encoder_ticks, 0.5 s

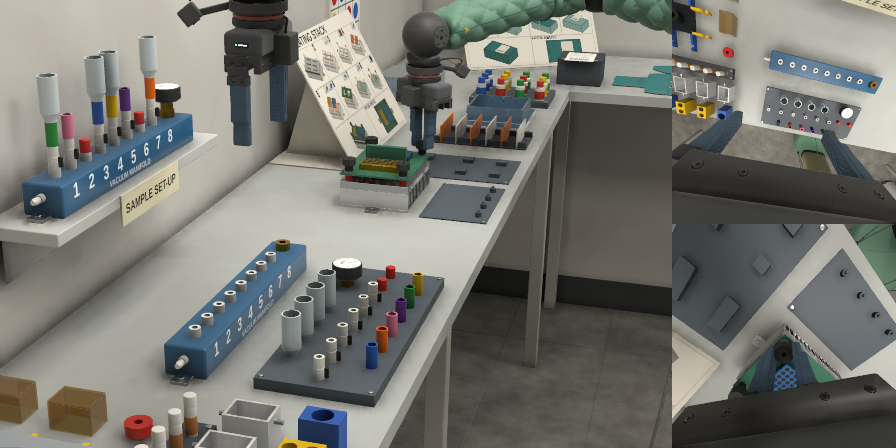R joints 94 57 -99 117 -91 84 3, 682 -263 91, 0 0 -100, -84 54 0, 23. L joints -21 121 21 101 118 -82 21, 693 556 329, 0 0 -100, 0 -100 0, 110. Torso joints 640. Base. Camera 195 1803 678, 29 -90 -34, -95 -31 0
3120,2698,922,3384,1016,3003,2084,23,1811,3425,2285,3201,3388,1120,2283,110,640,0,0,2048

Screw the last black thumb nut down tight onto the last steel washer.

3123,2699,922,3385,1018,3003,2768,15,1813,3426,2286,3200,3389,1119,2282,110,639,0,0,2048
